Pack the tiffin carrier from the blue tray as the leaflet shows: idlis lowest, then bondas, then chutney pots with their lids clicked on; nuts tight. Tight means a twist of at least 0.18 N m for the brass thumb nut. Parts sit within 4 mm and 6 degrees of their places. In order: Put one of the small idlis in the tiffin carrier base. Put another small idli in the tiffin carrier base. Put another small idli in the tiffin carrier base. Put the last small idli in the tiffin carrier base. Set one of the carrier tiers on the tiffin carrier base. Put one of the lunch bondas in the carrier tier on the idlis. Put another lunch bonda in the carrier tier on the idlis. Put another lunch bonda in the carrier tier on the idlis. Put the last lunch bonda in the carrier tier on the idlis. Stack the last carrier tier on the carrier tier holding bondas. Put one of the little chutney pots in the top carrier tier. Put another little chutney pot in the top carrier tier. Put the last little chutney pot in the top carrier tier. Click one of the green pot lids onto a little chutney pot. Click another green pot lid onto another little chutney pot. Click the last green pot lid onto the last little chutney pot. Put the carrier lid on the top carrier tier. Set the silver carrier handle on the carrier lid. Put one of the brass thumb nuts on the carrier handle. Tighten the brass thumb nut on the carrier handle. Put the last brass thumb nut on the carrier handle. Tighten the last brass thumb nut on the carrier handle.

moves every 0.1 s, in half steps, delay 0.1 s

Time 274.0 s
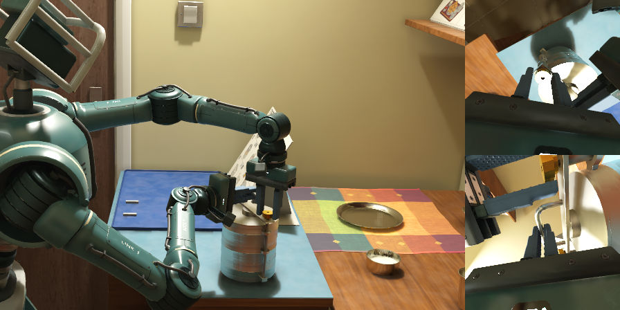C518 R520649629577507563493600497007e480659521 L528656609500600500406500535033e463600645

L500500500500378500500e500492498
L500500500500378500500
L500498498500388498500
L500500500500428498500
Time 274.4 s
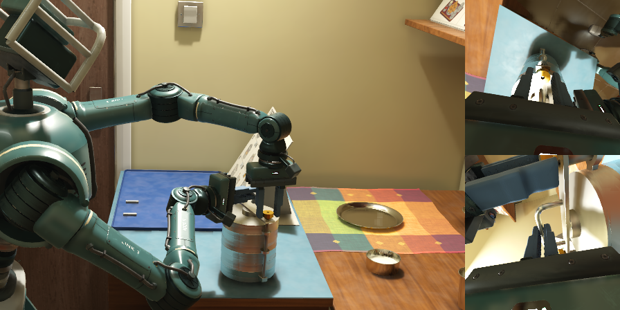C518 R520649629577507563493600497007e480659521 L528656608500600500414500449033e463599645

L500500502500472500500
hold
hold
L500500500500508500488
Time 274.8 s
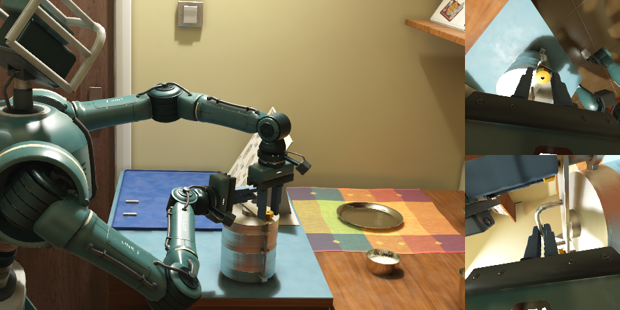C518 R520649629577507563493600497007e480659521 L528656609500600500427500431033e463599645

L500500500500522500500
L500500500500560500500e502498498
L500500500500598500500
L500500500500614500500
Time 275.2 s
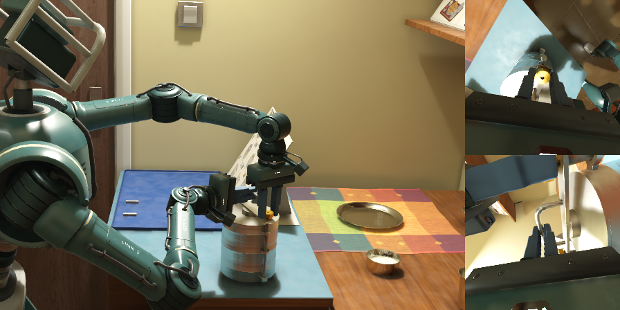C518 R520649629577507563493600497007e480659521 L528656608500600500410500457026e463599645

L500500500500618500493e502504500
L500500500500622500504
L500500500500622500500
L500500500500622500500e502504500
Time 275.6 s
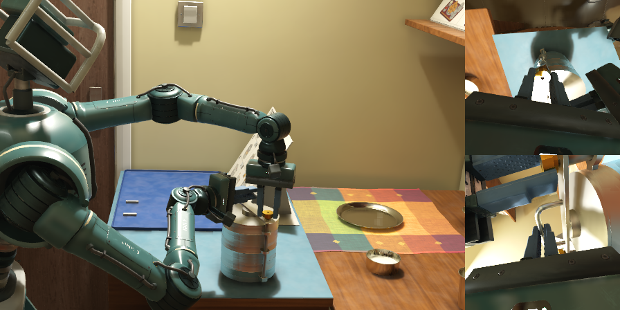C518 R520649629577507563493600497007e480659521 L528656608500600500409501542026e463601646

L500500500500620500500
L500500500500620500500
L502500500500620502500e502504496
L502500500500620502500
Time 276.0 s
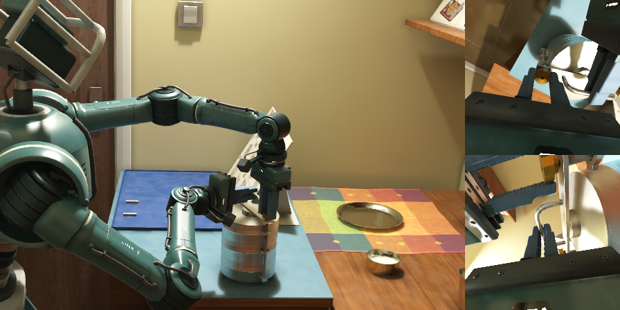C518 R520649629577507563493600497007e480659520 L528656609500600499475501597026e463602646

L502500500500620500500
L500500500500620498500e502504502
L500500498500620500500
L500500498500620500500e502498498
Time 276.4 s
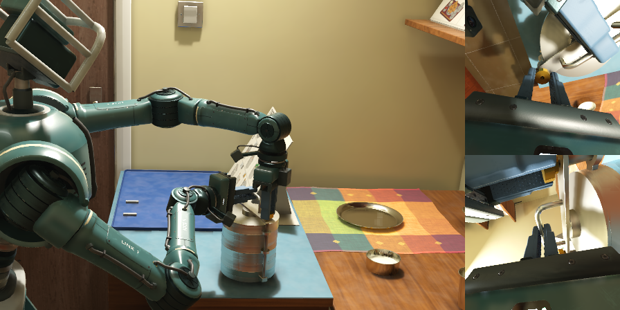C518 R520649629577507564493600497007e480659520 L528656609500600500559500581026e463603646

L500500498500620500500
L500500498500622500500
L500500498500620500500
L500500498500620500500e498500502
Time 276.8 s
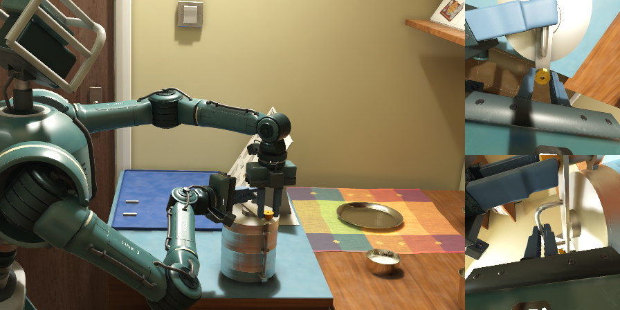C518 R520649629577507563493600497007e480659520 L528656609500600500600500506026e463604646

L500500498500622502500
L500500498500622502500
L500500498500620502500e500500498
L500500498500620500500
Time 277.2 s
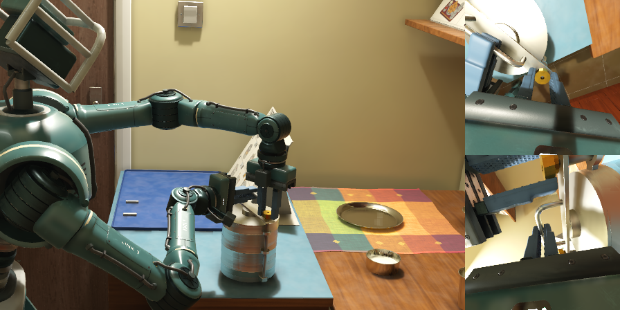C518 R520649629577507563493600497007e480659520 L528656609500600500568500426026e463604646

L500500498500622500500
L500500500500620502500
L500500500500612502500e498500500
L500500500500572500500
